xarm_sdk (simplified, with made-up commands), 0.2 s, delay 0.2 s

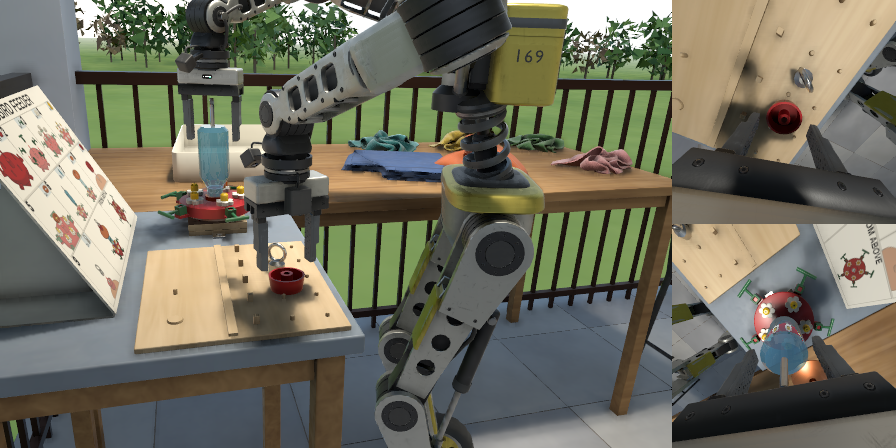R 489 56 985, 0 0 -100, 100 4 0, 76. L 294 332 859, 0 0 -100, -80 -60 0, 66. Base. Camera 157 1058 1163, 9 -94 -32, -99 -10 3
right.set_servo_cartesian([489.1, 55.5, 984.6, -180.0, 0.1, 92.5])
right.set_gripper_position(587)
left.set_servo_cartesian([294.3, 331.9, 858.6, 179.9, 0.1, -53.4])
left.set_gripper_position(512)
base.move(0.0, 0.0, 0.0)

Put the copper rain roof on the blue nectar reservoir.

right.set_servo_cartesian([496.8, 26.6, 1036.3, -180.1, 0.1, 107.1])
right.set_gripper_position(293)
base.move(-0.1, 0.0, 0.0)
